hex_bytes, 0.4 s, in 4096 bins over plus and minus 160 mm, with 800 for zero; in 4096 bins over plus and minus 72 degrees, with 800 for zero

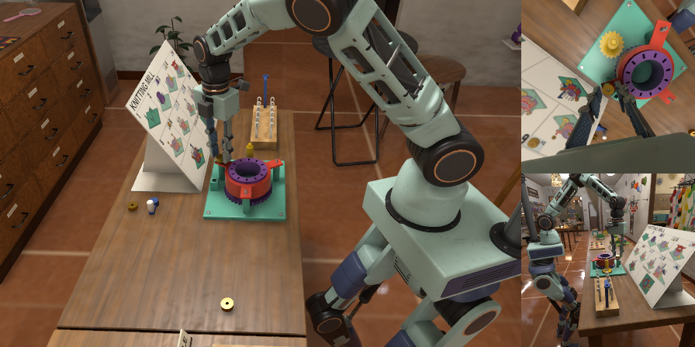R -103 607 840, 0 100 0, 81 0 -58, 32. Base. Camera 1573, 0 63 78, 100 0 0

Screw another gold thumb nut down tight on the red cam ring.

6A18576547F58196A6C4C800800800
